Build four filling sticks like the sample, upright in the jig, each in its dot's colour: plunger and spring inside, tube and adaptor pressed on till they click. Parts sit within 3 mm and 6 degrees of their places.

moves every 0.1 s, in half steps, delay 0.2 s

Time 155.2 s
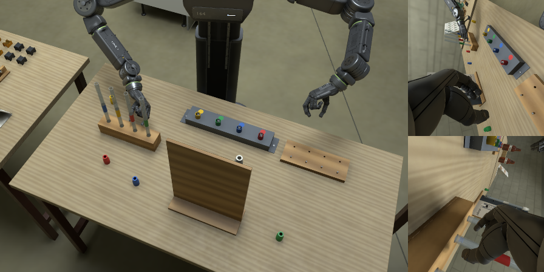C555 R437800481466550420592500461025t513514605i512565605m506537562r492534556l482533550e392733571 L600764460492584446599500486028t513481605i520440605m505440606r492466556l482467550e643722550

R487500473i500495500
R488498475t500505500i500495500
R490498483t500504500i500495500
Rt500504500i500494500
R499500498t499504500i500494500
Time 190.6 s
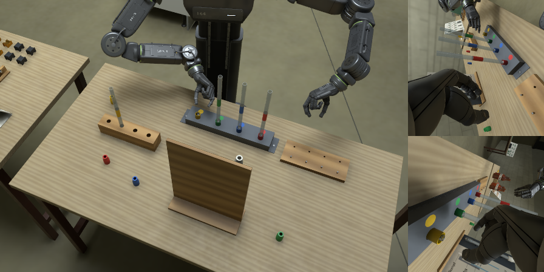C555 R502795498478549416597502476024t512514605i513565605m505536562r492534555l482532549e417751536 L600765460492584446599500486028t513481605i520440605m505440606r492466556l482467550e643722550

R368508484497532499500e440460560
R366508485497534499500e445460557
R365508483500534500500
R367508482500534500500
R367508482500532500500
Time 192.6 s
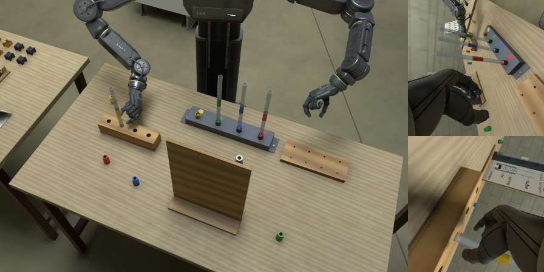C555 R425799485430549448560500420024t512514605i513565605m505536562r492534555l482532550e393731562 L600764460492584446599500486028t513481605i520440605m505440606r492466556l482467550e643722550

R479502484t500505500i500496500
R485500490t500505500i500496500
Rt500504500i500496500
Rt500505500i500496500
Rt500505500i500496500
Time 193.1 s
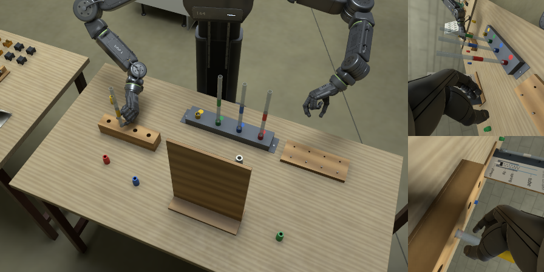C555 R422800482430549448560500420015t512520605i513560605m505536562r492534555l482532550e393731562 L600764460492584446599500486028t513481605i520440605m505440606r492466556l482467550e643722550

Ri500496500
Rt500505500i500496500
Rt500505500i500495500
R499496503t500505500i500495500
R499480503t500503499i500498499
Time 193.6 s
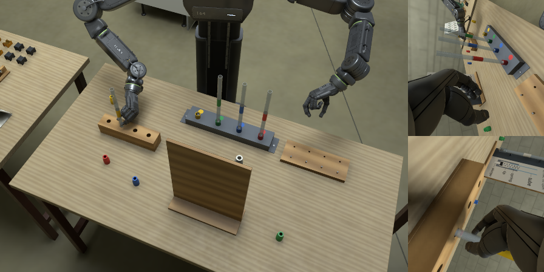C555 R422800482430549448560500420006t513527605i513553605m505536562r492534555l482532550e393731562 L600764460492584446599500486028t513481605i520440605m505440606r492466556l482467550e643722550

R499458503t501507498i501494498m500500498r500500498l500501499
R499438503m500500497l500500498
R501424502499498498500t500508498i501492498r500500497
R504416500498492497500m500500497l500500498
R511416496497484495500i501493498m500500497r500500498l501500498
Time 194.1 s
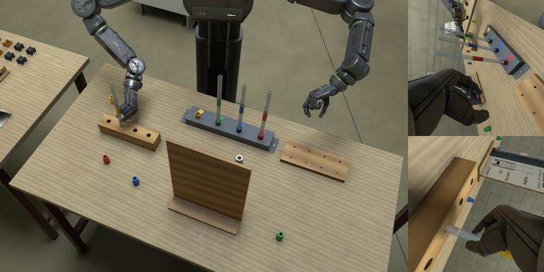C555 R422793482430549448560500420003t513528605i513552605m505536560r492534554l482533548e392728564 L600764460492584446599500486028t513481605i520440605m505440606r492466556l482467550e643722550

R528428484496476493500t501507498r500501498l501501498
R549448474495472491500
R574470468494468490500m500501498l500501499
R594486471493468488500e509514460
R608494483493466488500e512516454
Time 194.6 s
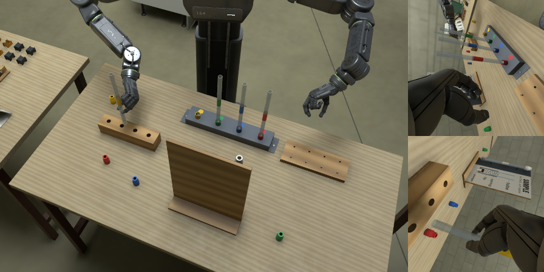C555 R426780479439551440569497427003t512528605i513552605m505536557r492534551l483533546e390722569 L600764460492584446599500486028t513481605i520440605m505440606r492466556l482467550e643722550

R616496500494466490500r500501499
R617496518494466490500
R615498530494466490500
R612500541493466488500
R610500550495466487500
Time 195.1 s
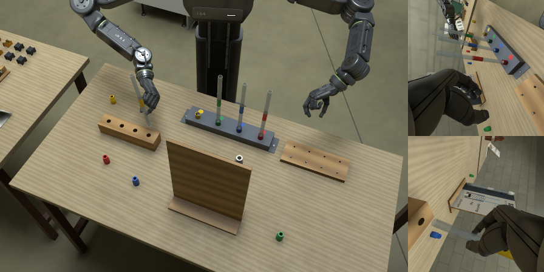C555 R450778476460552424584488447004t513528605i513552605m506538556r492535550l482534545e392725561 L600765460492584446599500486028t513481605i520440605m505440606r492466556l482467550e643722550

R608500558495466487500
R603500562496466489500
R598502565494466490500e513528486
R590508568494466490500e514528487
R577518561494466490500
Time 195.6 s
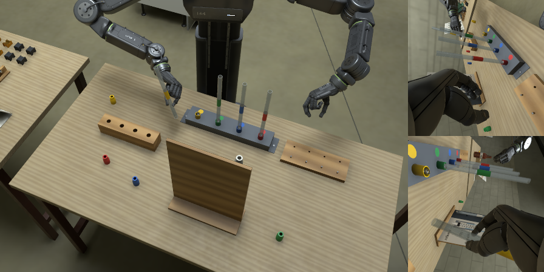C555 R473778486483551416593479469004t513528605i513552605m506538556r492535550l482534545e395731558 L600765460492584446599500486028t513481605i520440605m505440606r492466556l482467550e643722550

R562528552496468489500
R543536535496472489500
R525538523498478492500
R513530514497486495500
R504516507
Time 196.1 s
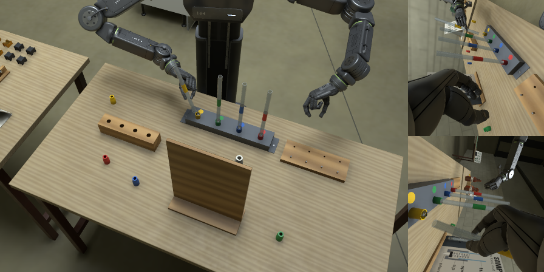C555 R488782496504548413595472489004t513528605i513552605m506538556r492535550l482534545e397737557 L600765460492584446599500486028t513481605i520440605m505440606r492466556l482467550e643722550

hold
hold
hold
hold
R498500501
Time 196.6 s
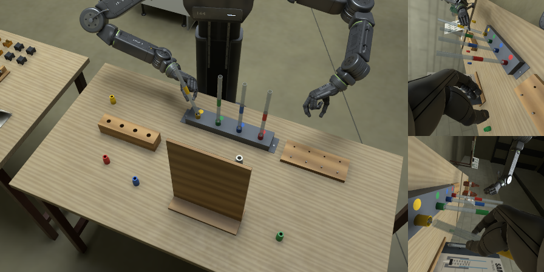C555 R489786497511547412595469495004t513528605i513552605m506538556r492535550l482534545e398740558 L600765460492584446599500486028t513481605i520440605m505440606r492466556l482467550e643722550

R497504499
R497508499
R500510500
R500508500
R503506501
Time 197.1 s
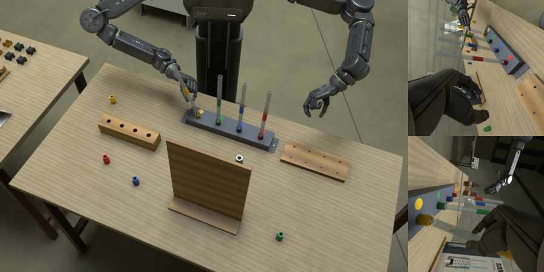C555 R489787497511547412595469495004t513528605i513552605m506538556r492535550l482534545e398740558 L600765460492584446599500486028t513481605i520440605m505440606r492466556l482467550e643722550

R504502500
R505502501
R504504502
R501506502
R499508503
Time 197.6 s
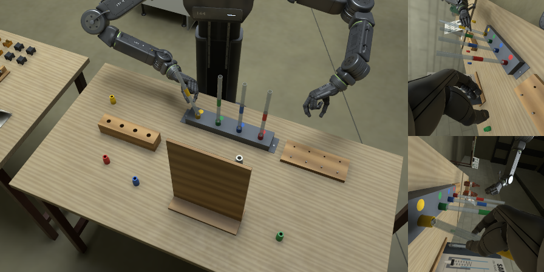C555 R490788497511547412595469495004t513528605i513552605m506538556r492535550l482534545e399741557 L600765460492584446599500486028t513481605i520440605m505440606r492466556l482467550e643722550

R498508504
hold
hold
R498500501
hold
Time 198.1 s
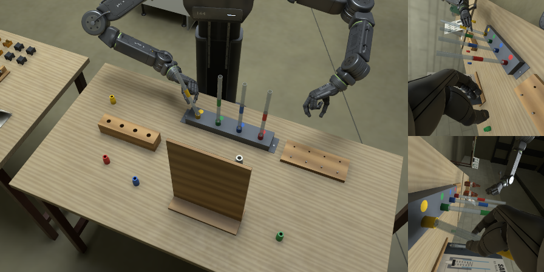C555 R490789497511547412595469495004t513528605i513552605m506538556r492535550l482534545e399742557 L600765460492584446599500486028t513481605i520440605m505440606r492466556l482467550e643722550

hold
hold
R503498501500500504500t501512496i502489497
R507498500502500511500t501518493i503484494m500500499r500500499l500500499
R512498500503500517500t501519493i503482493m500500498r500501498
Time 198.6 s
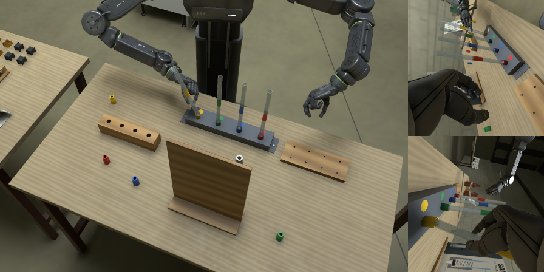C555 R490789497511547412595469495004t513528605i513552605m506538556r492535550l482534545e399742557 L600765460492584446599500486028t513481605i520440605m505440606r492466556l482467550e643722550

R514498501502500520500l500501498
R514498501503500521500m500500498
R517498502503500521500t502517493r499500499
R515498503503500521500
R517500502503500521500
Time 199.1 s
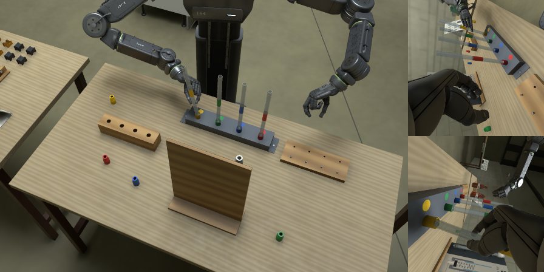C555 R493789496505549413598481495001t512530604i513551605m506538553r492536548l482535543e400742553 L600765460492584446599500486028t513481605i520440605m505440606r492466556l482467550e643722550

R514500501501500522500
R516500500501500522500e521492453
R513502502501500518500
R508508502
R502512503
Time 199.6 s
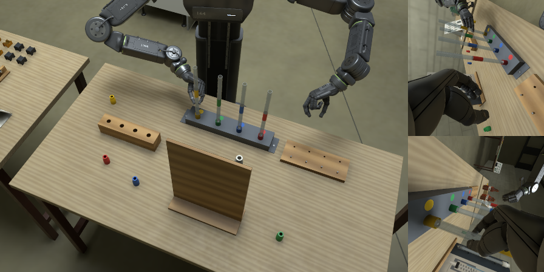C555 R496790496497551414600496494001t512530604i513551605m506538553r491536547l482535543e404741545 L600765460492584446599500486028t513481605i520440605m505440606r492466556l482467550e643722550

R499514503501500502500
R498514504
R499514503
R498512501
hold
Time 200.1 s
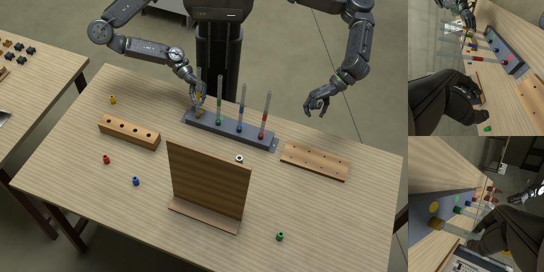C555 R496792496495551414600500494001t512530604i513551605m506538553r491536547l482535543e406741542 L600764460492584446599500486028t513481605i520440605m505440606r492466556l482467550e643722550

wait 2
R498504504t504514495i502485494
Rt502506498i501493498
Rt500499500i500501500
Rt500499500i500501500
Rt501499500i500501500
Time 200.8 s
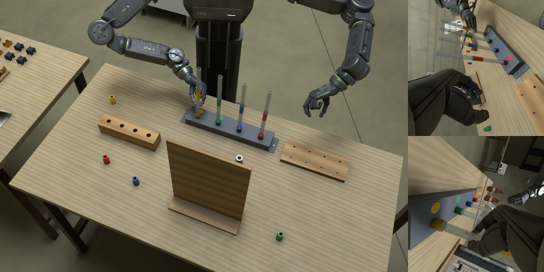C555 R497793496495551414600500494002t510530604i513551605m506538553r491536547l482535543e406742542 L600765460492584446599500486028t513481605i520440605m505440606r492466556l482467550e643722550

R499502505t501498500i500502500
R500500521t501495500i500504500
R498500536502500499500t502488500i500510500m500500502r500499504l500499503
R486498547513502499500t502487500i500511500m500498506r500499503
R467498547527506498500i500508500m500499507r501497504l501498503
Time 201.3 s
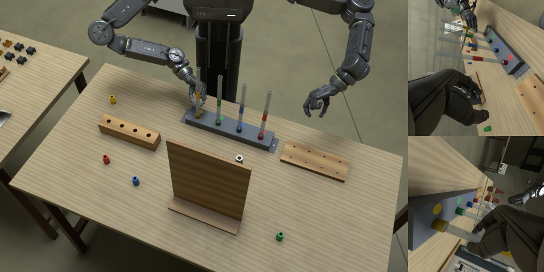C555 R496794497495551414600500494006t510527604i513554605m506538553r491536547l482535543e406742543 L600765460492584446599500486028t513481605i520440605m505440606r492466556l482467550e643722550

R438498529537508497500m500499506r501498503l501499503
R412502507544508495500m500501504l501499503e445416541
R395502491546508496500r500500502l500500503
R394502485546508496500
R410500485539508496500r500500501
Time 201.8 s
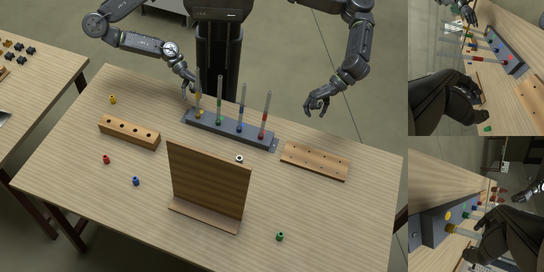C555 R489794504493566425600500491024t512514604i513565605m506536561r492533553l482533548e400736549 L600765460492584446599500486028t513481605i520440605m505440606r492466556l482467550e643722550

R430498487530508496500r500500501
R456498491520506498500
Rr500501501
hold
hold
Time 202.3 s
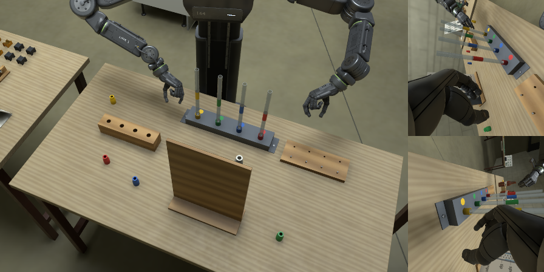C555 R472795502492583444599500486025t512513604i513566605m506537562r492533554l482533550e393721555 L600764460492584446599500486028t513481605i520440605m505440606r492466556l482467550e643722550

R499498503500500500500
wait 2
Rt500499500i500501500m500500501
Rt500494501i501507501m499500510
Rt500486501i504512501m498512530
Rt500480500i504519500m499531540
Rt500482498i505517498m500549532
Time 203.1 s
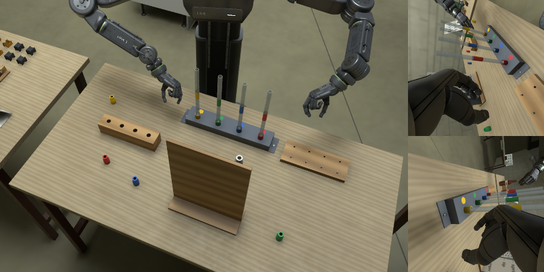C555 R471795502492584446599501486027t512512604i513567606m505537564r492534555l482533550e393720556 L600764460492584446599500486028t513481605i520440605m505440606r492466556l482467550e643722550

Ri504511498m501538514
Rm501524502
Rm501511499
hold
hold
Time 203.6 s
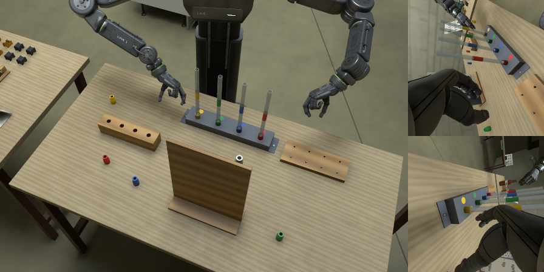C555 R471795502492584446599501486081t512490603i519589604m505584606r492534555l482533550e393720556 L600764460492584446599500486028t513481605i520440605m505440606r492466556l482467550e643722550

hold
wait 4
R487508501500514500500t500505501i500499500m500498500
R469514502500530500500t500512502i500493501m500492500
R442518511500544500500t500517501i500488501m500488500
R418516522497548499500i500487500m500488500
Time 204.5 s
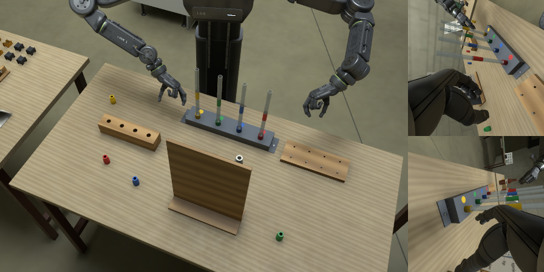C555 R470796502490584446598501483081t512492603i520588605m505589605r492534555l482533550e393720556 L600765460492584446599500486028t513481605i520440605m505440606r492466556l482467550e643722550

R395514534497550499500t500511500i500489500m500488500
R381512542498548501500t500506500i500489500m500488500
R374510546500548500500t500508500i500499500m500499500
R372510547500548500500t501512499i500498500m500499500r500500499l500500499
R370508548500550500500t500501500i500497500m500496500r499500500l500500501
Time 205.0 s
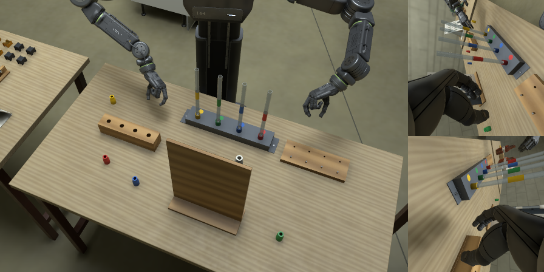C555 R453799506475584451589500454049t512510605i520571605m505572605r492534555l482533550e390721571 L600764460492584446599500486028t513481605i520440605m505440606r492466556l482467550e643722550

R370508548500550500500t500503500i500495500l501500500
R370508548500550500500t500495500i500499500m500499500r500500501l500500501
R372512547501548502500i500499500m500499500e508472565 Le499502498
R383520545501548502500
R396530540499548503500
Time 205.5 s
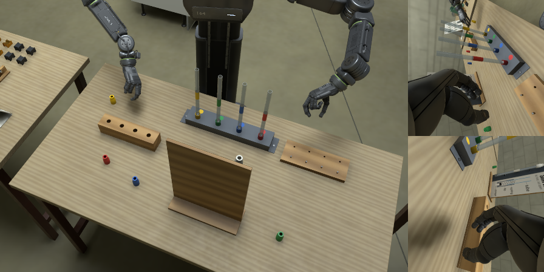C555 R424801517459584464565500424040t513515604i520567605m505568605r492534555l482533550e389713589 L600764460492584446599500486028t513481605i520440605m505440606r492466556l482467550e643722550

R423540531498542501500m500499500
R449542520498534501500
R476532510500522500500
hold
hold
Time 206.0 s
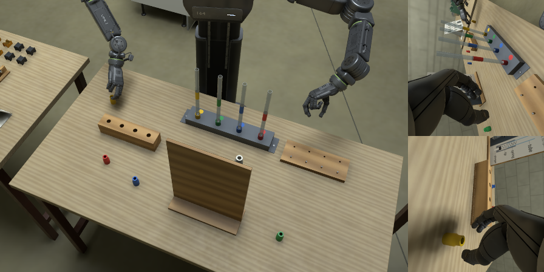C555 R406807524450584477540499408041t513513604i520566605m505566605r492534556l482533550e389712594 L599764460492584446599500486028t513481605i520440605m505440606r492466556l482467550e643722550

hold
hold
hold
R498520501t500505500i500495500m500495500
R498538501
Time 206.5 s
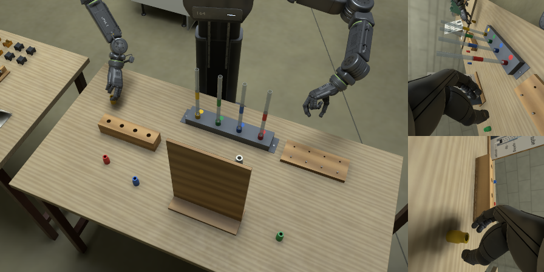C555 R405809524449584479537500407041t513513604i520566605m505566605r492534556l482533550e389713592 L600764460492584446599500486028t513481605i520440605m505440606r492466556l482467550e643722550

R500550500i500495500m500495500
R500548500t500504500i500495500m500495500
R501534502i500495500m500495500
Rt500503500i500495500m500495500
Rt500503500i500494500m500495500
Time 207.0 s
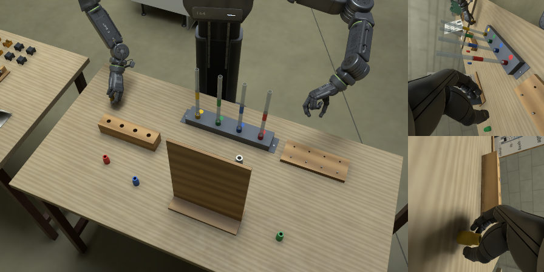C555 R405816523449584479537500407029t513518604i520559606m505559605r492534556l482533550e389717586 L599764460492584446599500486028t513481605i520440605m505440606r492466556l482467550e643722550

Rt500503500i500494500m500495500
Rt500504500i500494500m500495500
Rt500499500i500499500m500495500
Rm500494500
R500496500500498500500t500505499i500496499m500499499l500500499
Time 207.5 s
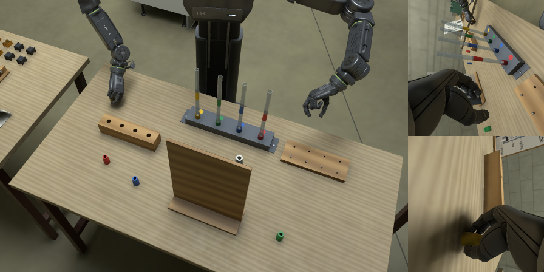C555 R405818524449584479537500407020t513521604i520553606m505553606r492534556l482533550e389718584 L600764460492584446599500486028t513481605i520440605m505440606r492466556l482467550e643722550

R498480501498492501500t501511498i500494498m500498498r500500498l500500498
R496456500497484499500t500508499i500496499m500500499l501500498
R484428493495472499500t500507499i499496499m500498499r500500497l501500498
R473406481492462498500t501508499i499495499l501500498
R459390466491454496500t501508498m500497498r500500498l500500498
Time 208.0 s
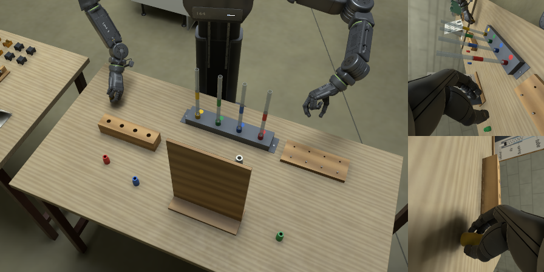C555 R405814523450583476542499409018t512521604i520552606m505551605r492534554l482533549e389716586 L599765460492584446599500486028t513481605i520440605m505440606r492466556l482467550e643722550

R453380455491450496500t501509498i499494498m500496498r500500498l500500498
R465374451491450496500t501510498r500500498l500500498
R490372450492452498500r500500498
R524374454492452498500t502510498r500500498l500501498
R555380456489452497500
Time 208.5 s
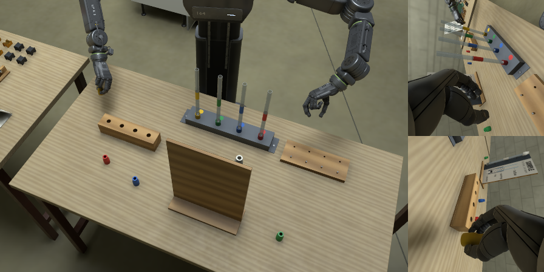C555 R398791515463583457569493428017t512521604i520552606m506551605r492534551l482533546e392708604 L599764460492584446599500486028t513481605i520440605m505440606r492466556l482467550e643722550

R581388460489450497500r500501498e502506503
R597396467489450497500e499508494
R607404473491450496500e494510482
R614412478491450496500m499497499r499501499l500501499e491510473
R620418479490450494500
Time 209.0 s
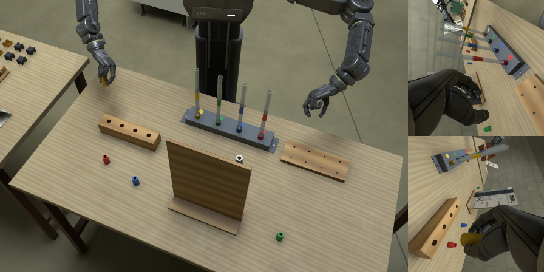C555 R409770506480580444587489452017t513521605i520552606m506551605r492534548l482534544e393707608 L599765460492584446599500486028t513481605i520440605m505440606r492466556l482467550e643722550

R625424480490450494500
R627430484490450494500
R631436486491450496500
R633440490491450496500
R634444492491450496500
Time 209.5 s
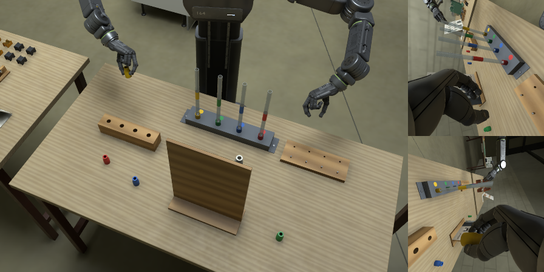C555 R434753501503576436598484486017t513521605i520552606m505551605r491535547l482535543e391709601 L599764460492584446599500486028t513481605i520440605m505440606r492466556l482467550e643722550

R635446493491450496500
R636450495490450494500
R639454496490450494500
R639460496490452494500
R633468494491452496500e522504360
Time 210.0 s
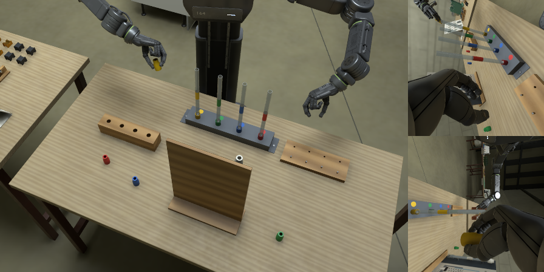C555 R465741499529572437595483525017t513521605i520552606m505551605r491535547l482535543e388710582 L600764460492584446599500486028t513481605i520440605m505440606r492466556l482467550e643722550

R624478495491452496500e532502364
R599496496493458495500
R571514498494466497500
R539516500495478496500
hold
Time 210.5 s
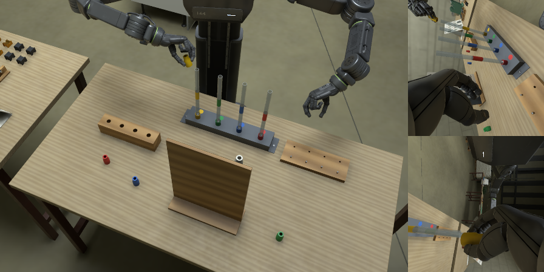C555 R490736498550567446582483555017t513521605i520552606m505551605r491535547l482535543e392711555 L600765460492584446599500486028t513481605i520440605m505440606r492466556l482467550e643722550

Ri499493498m501498500r500501499
hold
R499500503
hold
R499502503
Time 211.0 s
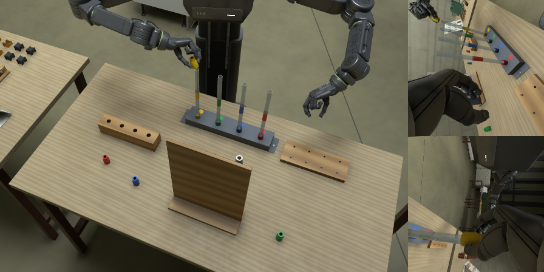C555 R494738498555566449577483561018t513522605i521552606m506551606r491536547l482535543e395713549 L600764460492584446599500486028t513481605i520440605m505440606r492466556l482467550e643722550

R499506503
R499510503
R499512503
R503510501
R504508500
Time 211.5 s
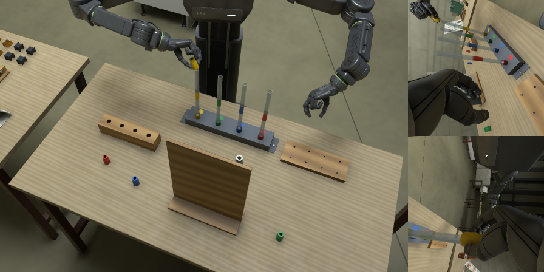C555 R494739498555566449577483561018t513522605i521552606m506551606r491536547l482535543e395714549 L600764460492584446599500486028t513481605i520440605m505440606r492466556l482467550e643722550

R508504498
R508502498
R511500498502500508500
R511498498509500520500
R509498499515500530500
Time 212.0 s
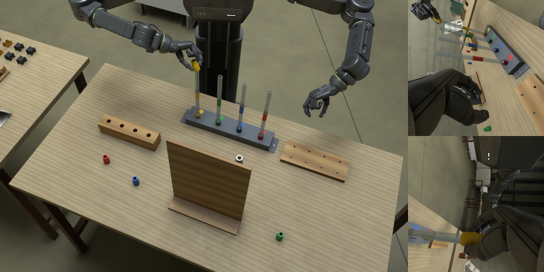C555 R496741497555566449577483561018t513522605i521552606m506551606r491536547l482535543e395714548 L600765460492584446599500486028t513481605i520440605m505440606r492466556l482467550e643722550

R508498498519500537500
R505500497520500539500
R505500497519502540500
R503502501515502533500
R501506502
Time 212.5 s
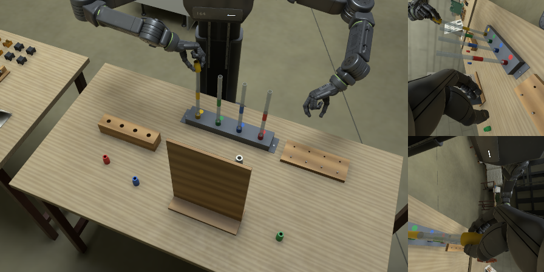C555 R497741496539582458580493560017t513522605i521552606m506551606r491536547l482535543e400708540 L600765460492584446599500486028t513481605i520440605m505440606r492466556l482467550e643722550

R498508504505500509500
hold
R497496502500500500500t503510498i498493498
hold
hold
